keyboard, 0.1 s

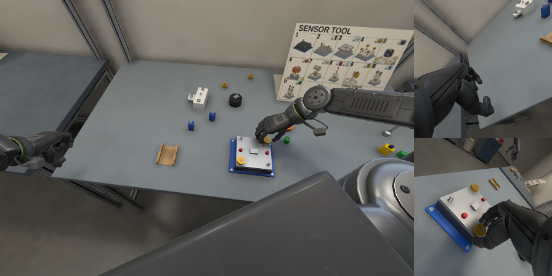R 217 521 327, 0 100 -1, -100 0 -7, 34, tips 13 16 104, 18 62 106, 3 62 105, -10 62 103, -23 64 92. L -407 452 235, 0 100 0, -1 0 -100, 20, tips 14 -17 90, 14 -62 92, 5 -36 62, -9 -34 55, -18 -32 50. Base. Head -23 57. Camera 584, 0 84 54, 100 0 0

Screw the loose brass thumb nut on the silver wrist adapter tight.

R> x2 thumb 0 2 1 index -1 -3 1 middle 0 -2 1 ring 0 -4 0 little 0 -3 0
